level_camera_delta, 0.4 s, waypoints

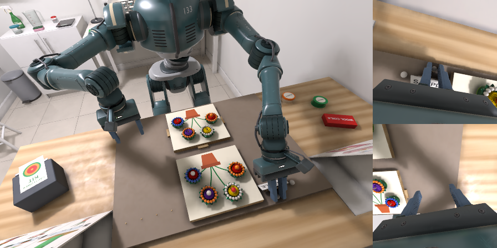R -229 442 371, 0 100 0, -92 0 -40, 70. L 221 537 192, 13 84 -53, -97 0 -23, 16. Base. Camera 568, -6 74 67, 100 9 0

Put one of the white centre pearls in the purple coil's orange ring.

R500500500 L500498500500500500484 B500500500
